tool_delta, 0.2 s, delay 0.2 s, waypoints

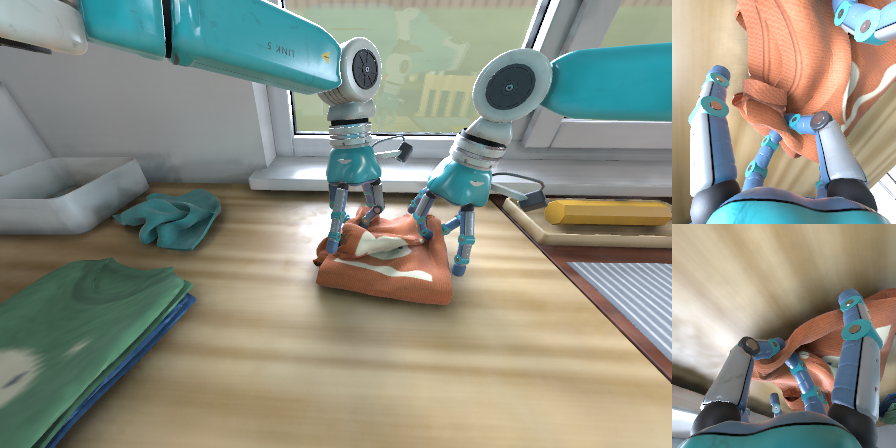R 157 240 311, -18 98 1, -97 -17 -18, 0, tips 0 -8 122, 76 0 122, 0 6 118, -76 0 122. L 34 230 325, 9 98 -19, 88 -17 -45, 1, tips 0 9 121, 75 0 122, 0 -5 119, -83 0 119. Base. Head 0 35. Camera 267, 0 58 82, 100 0 0

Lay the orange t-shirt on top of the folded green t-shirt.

R500500500500500500499t500518488i500500500m500480485r499500500 L508500505505504508499t500483489i501500499m500522483r498500498 B500500500 E500501
